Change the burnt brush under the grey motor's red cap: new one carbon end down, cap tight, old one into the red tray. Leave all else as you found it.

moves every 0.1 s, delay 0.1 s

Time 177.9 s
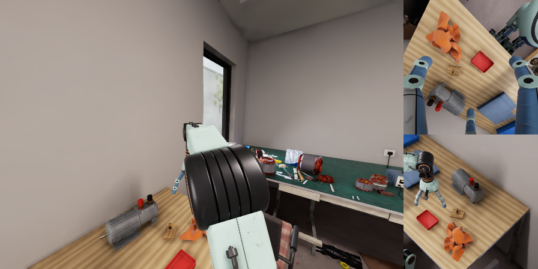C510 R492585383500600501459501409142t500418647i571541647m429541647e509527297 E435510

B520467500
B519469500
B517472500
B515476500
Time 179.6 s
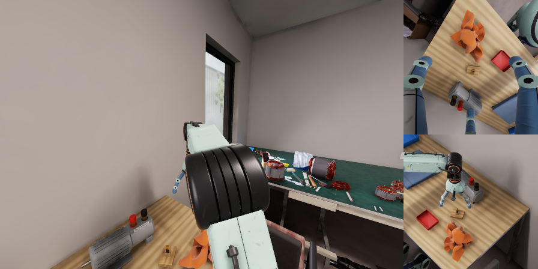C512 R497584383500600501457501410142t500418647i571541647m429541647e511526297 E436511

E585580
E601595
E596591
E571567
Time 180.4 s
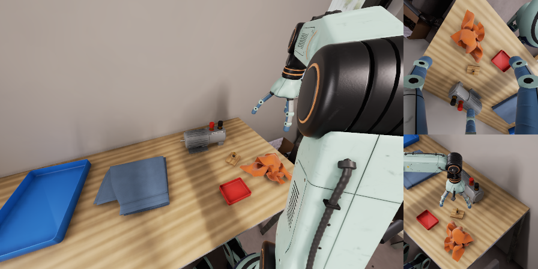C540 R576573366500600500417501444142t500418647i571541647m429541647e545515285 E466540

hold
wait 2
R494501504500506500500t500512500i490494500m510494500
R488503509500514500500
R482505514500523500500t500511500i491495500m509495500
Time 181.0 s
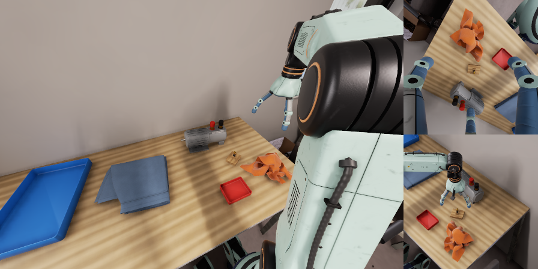C540 R574574367500600500414501450136t500424647i566538647m434538647e545515285 E466540

R477506518500532500500t500507499i491495499m509495499
R474507520500539500500t500506500i491495500m509495500
R473508521500543500500t500505500i491495500m509495500
R474507520501545500500t500506500i490494500m510494500
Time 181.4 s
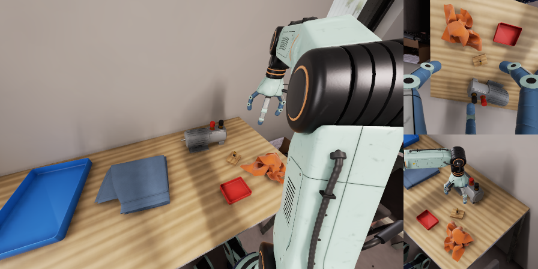C540 R562577376501600500400501507109t500435647i553531647m447531647e544518292 E466540

R476506519501545501500t500507500i490494500m510494500
R477506518500546501500t500508500i490494500m510494500
R478506517500545500500t500508500i490494500m510494500
R478506517500545500500t500508500i490494500m510494500
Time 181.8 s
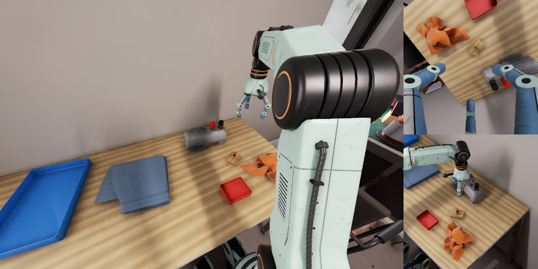C540 R553579384501600500422501563089t500443647i543525647m457525647e543520297 E466540

R478506516501544501500t500508500i490494500m510494500
R479506516501545500500t500508500i489494500m511494500
R479505516500545500500t500511500i489494500m511494500
R479506517500545501500t500512500i490494500m510494500
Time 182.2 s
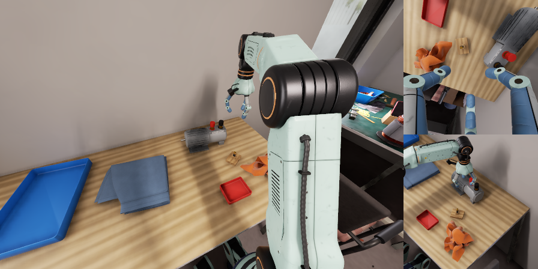C540 R542582392501600500488500599061t500454647i530517647m470517647e541525305 E466540

R479506517501545500500t500512500i495497500m505497500
R479506516501545500500t500512500i496498500m504498500
R478506516500545500500t500504499i497499499m503499499
R477508517500544500500t500508497i487493495m513493495
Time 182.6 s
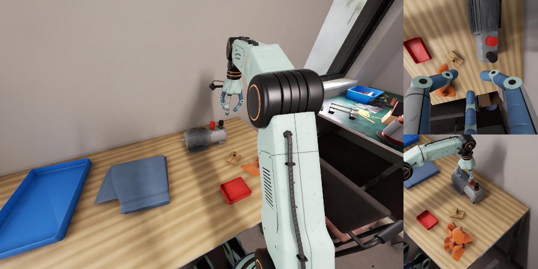C540 R534584398501600500547500588043t500467647i524514647m476514647e539530311 E466540

R477510518501545500500t500505500i499500500m501500500
R478512517501545500500t500507498i493496497m507495497
R478516517500545501500t500514496i486492493m514492493
R481521515500542501500t500501501i504502501m496502501
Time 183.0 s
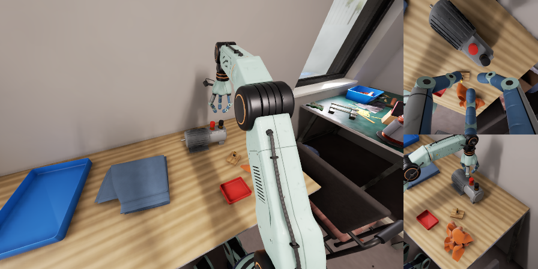C540 R523590407500600499595500530023t500476644i515509643m485509643e534541322 E466540

R484525512501538500500
R489524508501531500500
R494522505500523500500t500497501
R497517503500513500500
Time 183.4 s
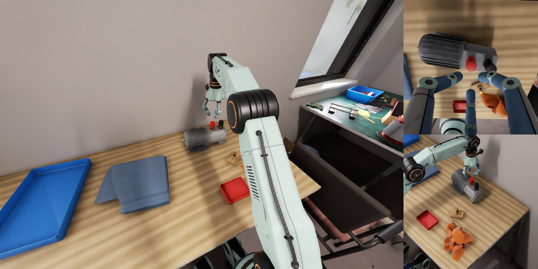C540 R518599410500600500599500487034t500474646i521512646m479512646e532544325 E466540

R499513501501506500500
R500507500501502500500
hold
hold
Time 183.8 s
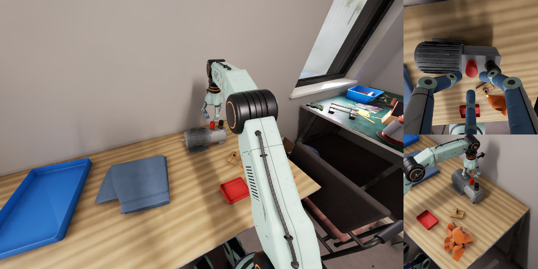C540 R517604411500600500597500477036t500474647i522513646m478513646e532545325 E466540

hold
R500506502
R500513504
R500518503
R500519502
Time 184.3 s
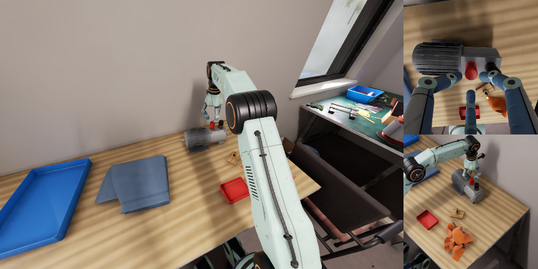C540 R517607412500600500597500478036t500474647i522513646m478513646e532546326 E466540

R500515501
R500511500t500505500i497498500m503498500
R500505500
Rt500505500i497498500m504498500
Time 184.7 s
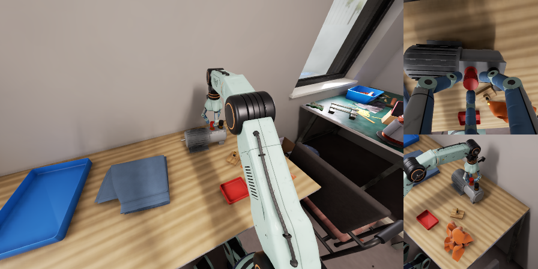C540 R517614412500600500597500478033t500476647i521512646m479512646e531546327 E466540

Rt500505500i497498500m504498500
Rt500505500i497498500
Rt500502500i497498500m499500500
Rt500499500i496498501
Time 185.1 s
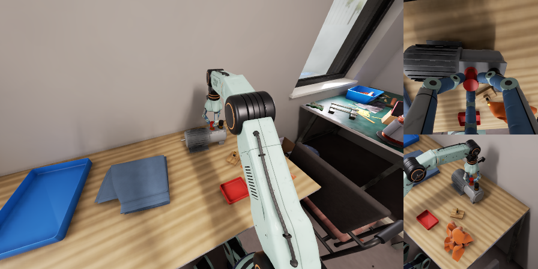C540 R517614412500600500597500478026t500480647i518511646m481511647e531546327 E466540

Rt500505498i496497498m506496498
Rt500514494i487492493m516491493
Ri486492492m517491492
Rt500516493i484491491m518490491
Rt500516492i483491490m518489490
Rm518488490
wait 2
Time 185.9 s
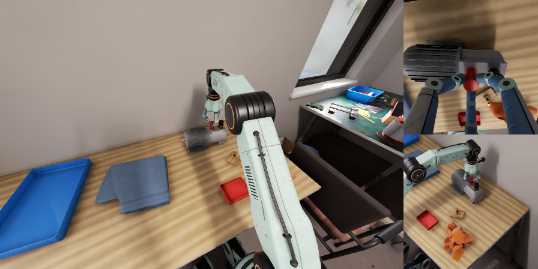C540 R517614412500600500597500478022t500482646i516509646m482511646e531546327 E466540

R501500500500496500500
R501500500500490500500
R500500500500485500500t500516492i482490489m519488489
R500500500500481500500t500518491i480488488m522487487
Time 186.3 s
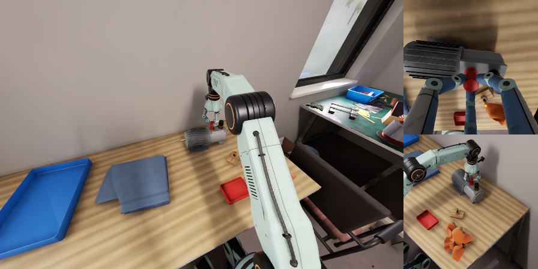C540 R517614412500600500599500488022t500482646i515510646m482510646e532546327 E466540

R501500500500475500500t500519490i480486487m524487486
R501500500500470500500
R501500500500465500500t500520489i480485486m526487484
R501500500500460500500t500521489i479484485m527487484
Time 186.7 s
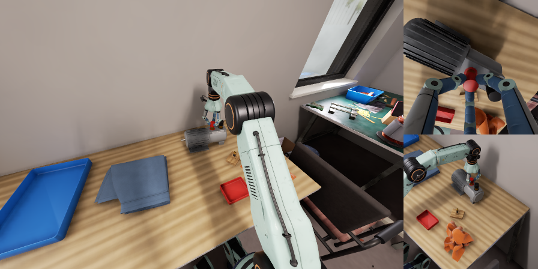C540 R517614412500600500596500528021t500482646i515510645m481509646e532547327 E466540

R501500500500453500500
R501499500500449500500
R501499501500447500500
R501499501500447501500
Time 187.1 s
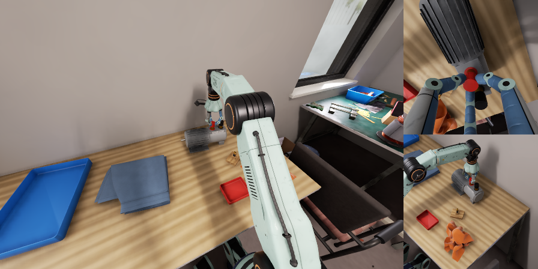C540 R517614412500600500553500584021t500482646i515509645m482509646e531547327 E466540

R501499501501446501500
R501499501501446500500
R501499501500447500500
R500499502500446500500
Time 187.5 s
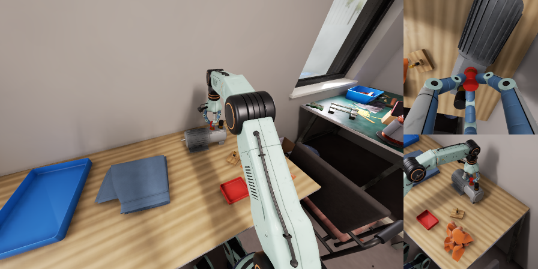C540 R517614412500600500465501594021t500482647i516509646m483509646e531546327 E466540

R500499502500447501500
R500499502500447501500
R500499502501447501500
R500499501501446501500
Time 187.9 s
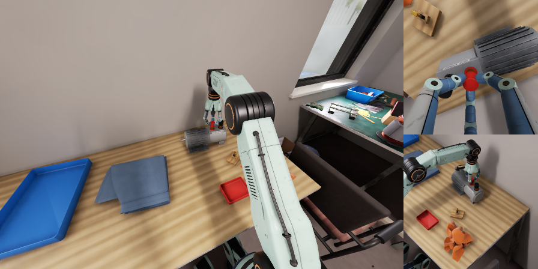C540 R517614412500600499413500549021t500482647i516508646m483509646e531547327 E466540

R500499501500447500500
R499499502500448500500
R499499501500446501500t500522488i477484484m524486484
R499499501501446501500
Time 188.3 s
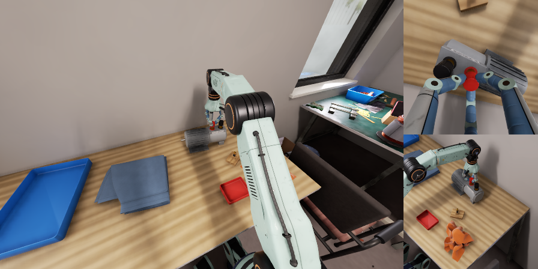C540 R517614412500600499404500471021t500482647i517508646m484510646e531547327 E466540

R499499501501446501500
R499499501500447500500
R499499501500448500500
R499499500500450500500
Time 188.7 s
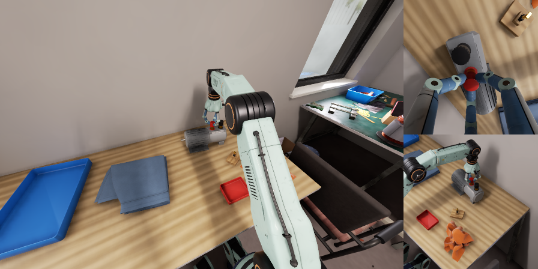C540 R517614412500600500455500411021t500482646i517508646m484510646e531547327 E466540

R499499500500469500500m523484485
R499499500500490501500
hold
hold
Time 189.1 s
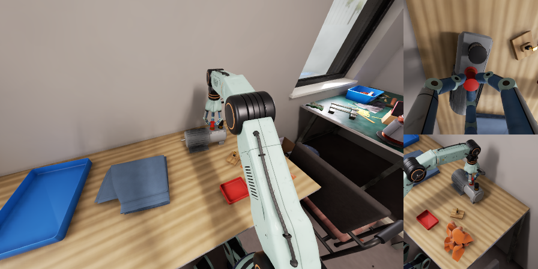C540 R517614412500600500492500400021t500482646i517508646m484510646e531546327 E466540

R499499500500502500500t500516492i482488489m518488489
R499498500500504500500t500506498i493496497m506496497
R499497500500505500500t500499500i501500500m499500500
R500497500500508500500t500497500i502501500m497501500
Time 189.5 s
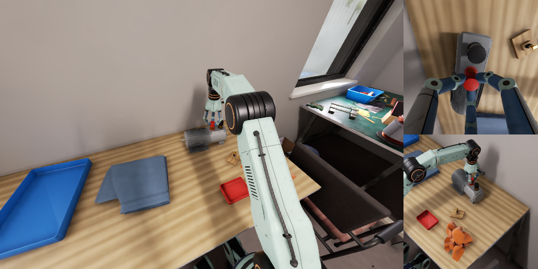C540 R517614412500600500488500401024t500481647i518509647m483511646e531546326 E466540

R500496500500527500500t500496500i503502500m496501500
R500496500500547499500t500497499
R500499500500556499500i501501499m499501500
R500500500500557500500t500498500
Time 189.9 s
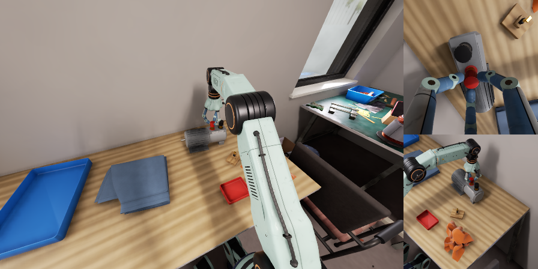C540 R517612412500600500442500419030t500477647i521510647m480512646e531546327 E466540

R500500500500558500500i500501500m500501500
R500500500500558500500m499500500
R500501500500558500500
R500500500499557500500i500501500
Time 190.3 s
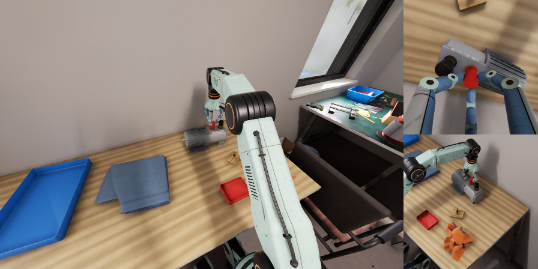C540 R517612412500600500400500505032t500476647i521512646m479512646e531546326 E466540

R500500500499558500500
R500500500500558500500
R500500500500557500500
R500500500500557500500
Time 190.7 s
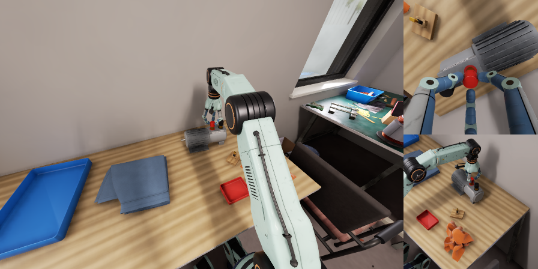C540 R517612412500600500432500573032t500476647i521512646m479512646e532546327 E466540

R500500500500558499500
R500500500500557499500
R500500500500557500500
R500500500500558500500
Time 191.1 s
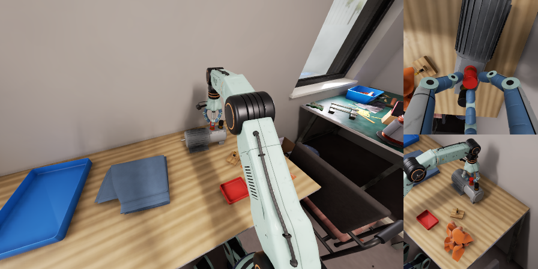C540 R517613412500600500513500599032t500476647i521512646m479512646e531547327 E466540

R500500500500557500500
R500500500500557500500
R500500500500559500500
R500500500500559499500
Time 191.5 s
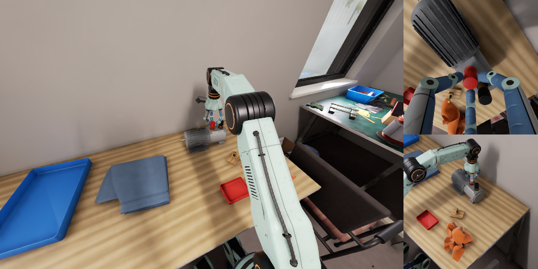C540 R517613412500600500585500553032t500476647i521512646m479512646e532547327 E466540

R500500500500558499500
R500500500500558500500
R500500500500558500500
R500500500500557499500t500505500i496498500m504498500
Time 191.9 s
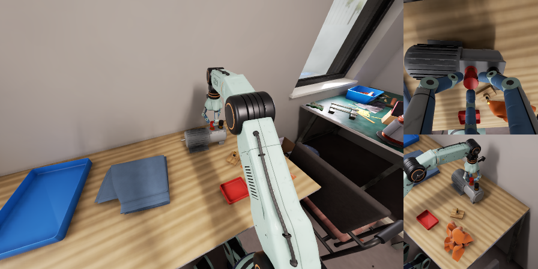C540 R517613412500600500591500458032t500476647i521512646m479512646e532547327 E466540

R500502500500558499500
R500503500500553500500t500505500m504498500
R500503500500531500500t500505500i496498500m504497500
R500502500500504500500t500503498i496498498m504497498
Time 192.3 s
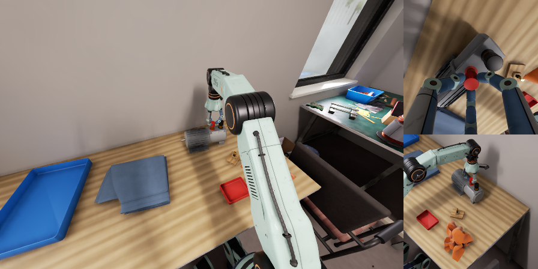C540 R517613412500600500543500410026t500480647i518511647m482511647e532547327 E466540

R500501500500475500500t500508496i490494495m510493495
R500501500500453500500t500513494i483491491m516490491
R500500500500443500500i485491492
R500499500500442500500t500513494i484490491m518491490
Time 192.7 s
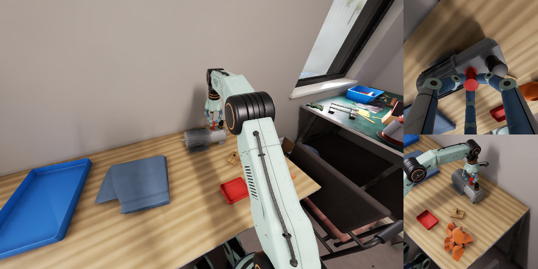C540 R517614412500600500578500438022t500482646i516510646m482509646e531547327 E466540

R500499500500442501500t500514493m519491489
R500499500500442501500
R501499500501442500500i484489490
R501499500501442500500i484489491m519491490
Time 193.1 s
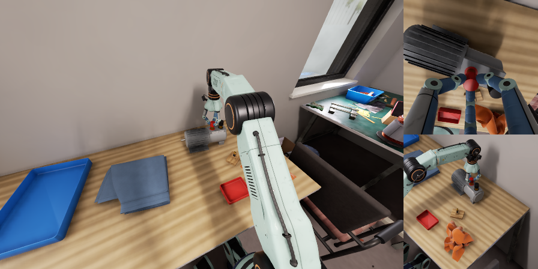C540 R517614412500600500598500521022t500482646i516510646m482509646e531547327 E466540

R501499501500441500500
R501499501500442500500
R500499501500443501500
R500499501500442501500
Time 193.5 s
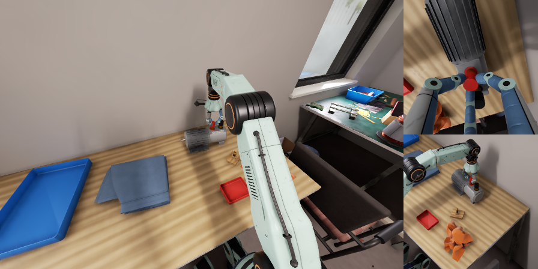C540 R517614412500600500544500590022t500482646i516509646m483509646e531546327 E466540

R501499501500442500500
R500499501500441500500
R500499501500443500500
R500499501500442501500
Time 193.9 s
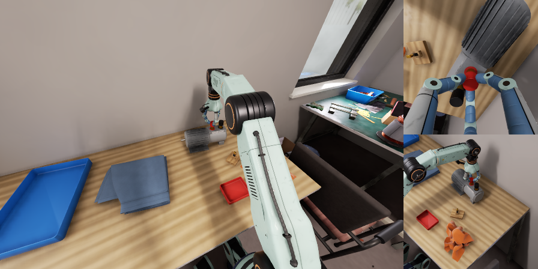C540 R517614412500600500459500591021t500482646i516509646m483509646e531546327 E466540

R500499501500441501500
R500499501501443500500
R500499501501442500500
R499499501500442500500
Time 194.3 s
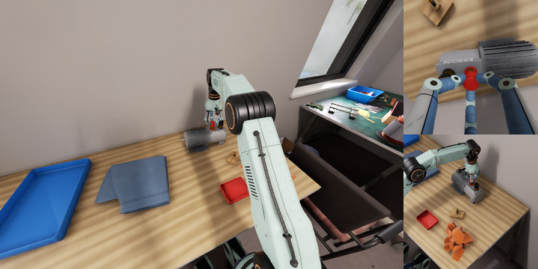C540 R517614412500600500401500514021t500482646i517509646m483509646e531546327 E466540

R499499501500443500500
R499499501500442501500m518492491
R500499501500441501500
R500499501500441500500
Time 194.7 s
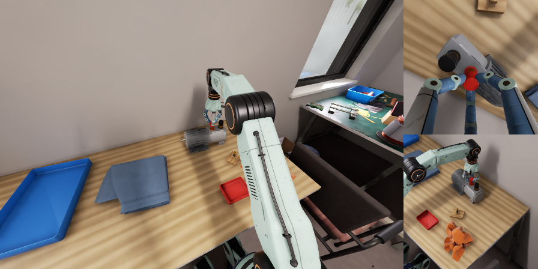C540 R517613412500600500426500432021t500482646i517509646m484510646e531547327 E466540

R499499500500442500500
R499499500500445501500
R499499500500467501500
R500499500501489500500
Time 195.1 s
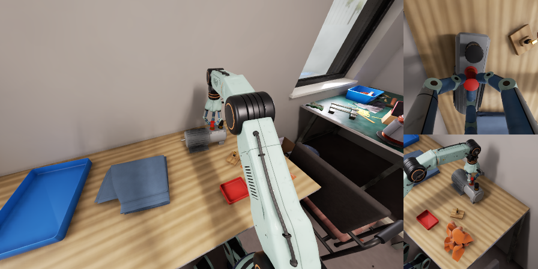C540 R517613412500600500490499401022t500482646i517509646m484510646e531547327 E466540

hold
hold
R500499500500502500500t500510495i487492493m514493493
R499498500500504500500t500503499i495497498m505497498
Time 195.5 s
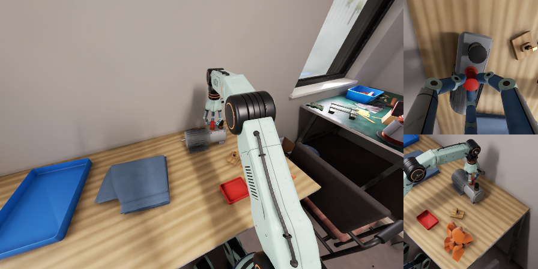C540 R517613412500600500490500400022t500482646i517509646m484510646e531546326 E466540

R499498500500504500500t500499500i501501500m499500500
R500497500500508500500t500497500i502502500m497501500
R500497500500527500500t500496500i502502500m496502500
R500499500500547500500
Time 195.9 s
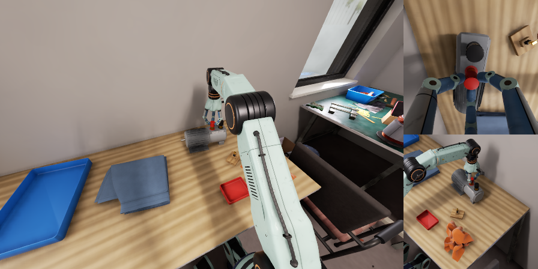C540 R517613412500600500477500403027t500480646i520511647m482511646e531546326 E466540

R500500500500555500500m499501500
R500500500499556500500
R500500500499557500500t500499500i501500500m499500500
R500501500500558499500
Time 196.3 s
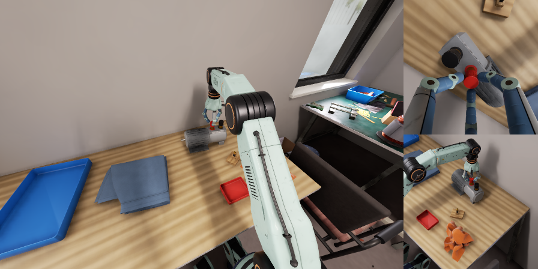C540 R517612412500600500408500461031t500477646i520512647m480513646e532547327 E466540

R500500500500558499500t500499500
R500500500500557500500t500499500i500501500
R501500500500558500500
R500500500500559500500
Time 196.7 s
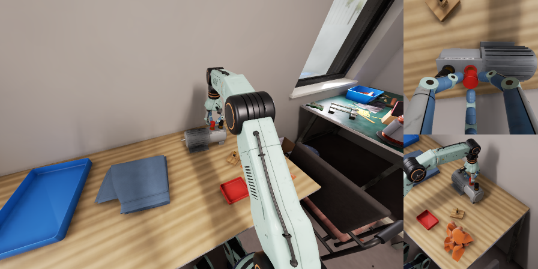C540 R517613412500600500407500536033t500476646i521512647m479512647e531546327 E466540

R500500500500558500500
R500500500500557500500
R500500500500557500500
R500500500500558500500
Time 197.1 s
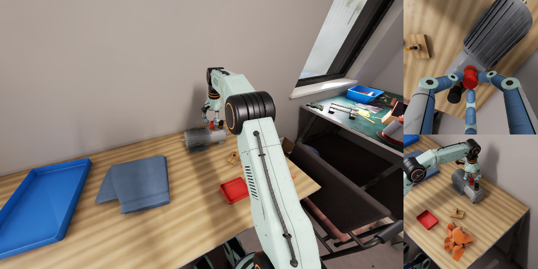C540 R517613412500600500480500598033t500476646i521512647m479512647e531546327 E466540

R500500500500557500500
R500500500500557500500
R500500500500558500500
R500500500500558500500
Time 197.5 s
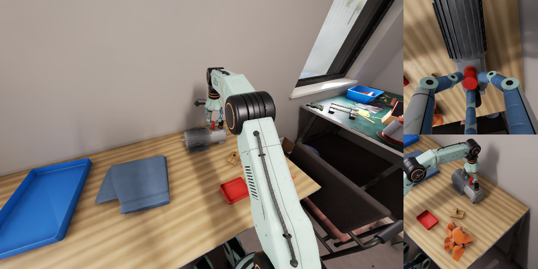C540 R517613412500600500554500584033t500476646i521512647m479512647e531546327 E466540

R500500500500558500500
R500500500500558500500
R500500500500557499500
R500500500500558499500
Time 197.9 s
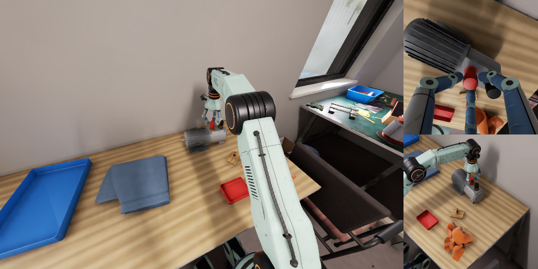C540 R517613412500600500599500511033t500476646i521512647m479512647e532546327 E466540

R500500500500557500500
R500500500500557500500t500505500i495497500m504497500
R500501500500558500500
R500502500500553500500t500505500
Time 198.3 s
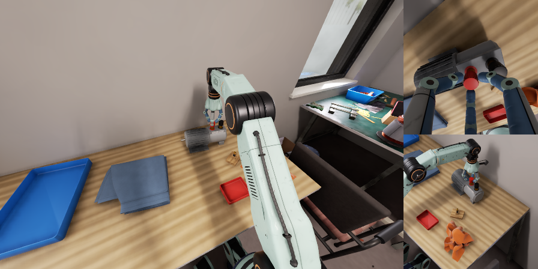C540 R517613412500600500572500431029t500478647i519512647m480511647e531546327 E466540

R500502500500532500500t500505500i499499500m501500500
R500501500500505500500t500501500i498499499m502499499
R500501500500475500500t500505497i490495495m509494496
R500501500500453500500t500511494i483491491m516490492
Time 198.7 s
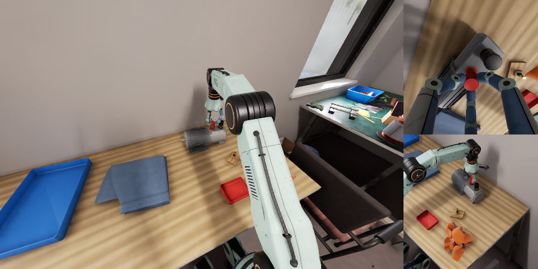C540 R517613412500600500548500412025t500481647i518510647m481511647e532546327 E466540

R500500500500444500500t500515493i480488489m520489489
R500499500500442500500
R500499500500442500500
R500499500500442500500m520491489
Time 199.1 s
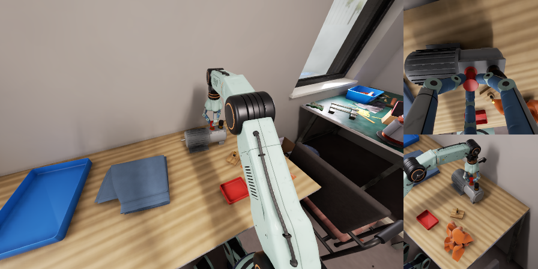C540 R517613412500600500598500478021t500482646i515509646m482509646e532547327 E466540

R500499500500442501500i483489490
R500499500500442501500
R501499500500442500500
R501499500500442500500
